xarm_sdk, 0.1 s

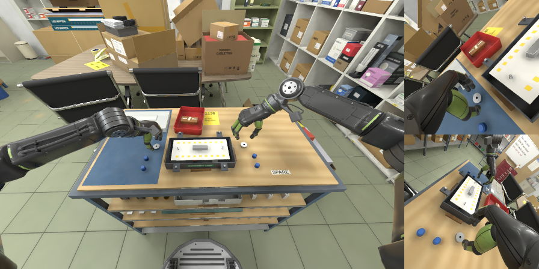R 497 -173 81, 0 1 -100, 3 100 1, 42, tips 15 18 124, 23 75 125, 6 75 126, -10 40 66, -22 39 59. L 486 193 51, -1 -1 -100, -97 23 1, 42, tips 15 -18 124, 23 -75 125, 6 -75 125, -10 -40 66, -21 -39 60. Base. Head 0 46. Camera 103 0 499, 69 0 -72, 0 -100 0
right.set_servo_cartesian([497.2, -172.8, 81.0, 179.2, -0.3, 178.5])
right.set_gripper_position(373)
right.move_thumb(15.3, 18.1, 124.4)
right.move_index(23.3, 75.4, 125.1)
right.move_middle(6.2, 75.0, 125.7)
right.move_ring(-10.0, 39.9, 65.9)
right.move_little(-21.5, 39.0, 59.3)
left.set_servo_cartesian([486.5, 192.6, 51.0, 179.7, -0.4, -103.6])
left.set_gripper_position(369)
left.move_thumb(15.1, -18.5, 124.1)
left.move_index(23.4, -74.9, 125.0)
left.move_middle(6.0, -75.4, 124.9)
left.move_ring(-9.6, -40.1, 66.5)
left.move_little(-21.4, -39.1, 59.9)
base.move(0.0, 0.0, 0.0)
head.move(-0.1, 46.0)

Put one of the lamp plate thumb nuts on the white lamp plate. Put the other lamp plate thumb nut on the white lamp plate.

right.set_servo_cartesian([498.1, -177.9, 57.1, 179.7, 0.0, 181.3])
right.move_thumb(14.9, 17.5, 124.3)
right.move_index(23.5, 76.1, 125.3)
right.move_middle(6.3, 74.9, 125.7)
right.move_ring(-10.0, 39.9, 65.8)
right.move_little(-21.0, 39.1, 59.1)
left.set_servo_cartesian([486.5, 192.8, 51.0, 179.7, -0.5, -103.6])
left.set_gripper_position(374)
left.move_thumb(15.3, -18.9, 124.2)
left.move_index(23.4, -74.3, 125.1)
left.move_middle(6.0, -74.7, 125.0)
left.move_ring(-9.6, -40.1, 66.6)
left.move_little(-21.1, -38.4, 59.4)
base.move(0.1, 0.0, 0.0)
